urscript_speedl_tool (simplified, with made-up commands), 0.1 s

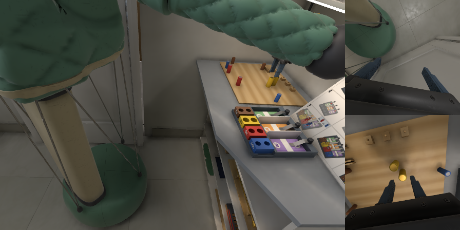R 560 431 876, 0 100 0, 6 0 -100, 41. L -624 650 909, 0 100 0, -77 0 63, 110. Base. Camera 1306, 5 65 75, 100 -7 0

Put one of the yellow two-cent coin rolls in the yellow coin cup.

right: speedl(in_tool([-0.001, 0.004, 0.039, 0.00, 0.00, 0.00]), a=5)
right: rq_move(160)
left: speedl(in_tool([0.000, 0.000, 0.000, 0.00, 0.00, 0.00]), a=5)
left: rq_move(0)
set_base([0.000, 0.000, 0.00])
